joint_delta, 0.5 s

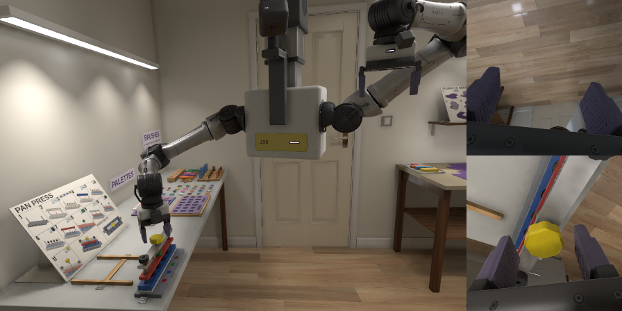R joints 47 55 -62 105 66 -87 168, 475 -318 920, 0 0 -100, -83 55 0, 65. L joints -3 126 28 120 132 -90 41, 342 336 1348, 0 0 -100, 0 -100 0, 94. Torso joints 573. Base. Camera 1069 288 1333, -88 -44 -19, -44 90 -5

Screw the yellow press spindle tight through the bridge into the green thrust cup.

R550588510621578457393500 B500500500
